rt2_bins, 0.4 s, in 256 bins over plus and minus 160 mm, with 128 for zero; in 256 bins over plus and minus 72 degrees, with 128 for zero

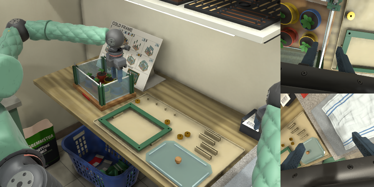R 679 -558 308, 31 14 -94, -27 -94 -23, 110. L 707 252 150, 0 0 -100, -3 -100 0, 42. Base. Camera -43 -835 920, 53 64 -55, 77 -64 0

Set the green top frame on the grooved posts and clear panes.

0 128 128 128 128 128 128 0 132 96 137 128 128 103 157 128 128 128
